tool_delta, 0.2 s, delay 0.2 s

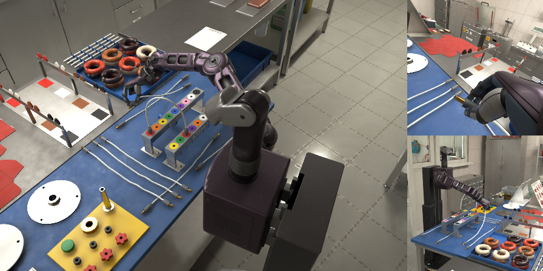R -273 906 1019, -13 91 -40, -97 -3 25, 10, tips 13 27 105, 20 49 106, 5 51 105, -9 36 47, -18 36 43. Base. Camera 1077, 0 73 68, 100 0 0

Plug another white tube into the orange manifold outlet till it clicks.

R531494474508510481490t504526489i497485494m500490495r500499500l500500500 B500500500
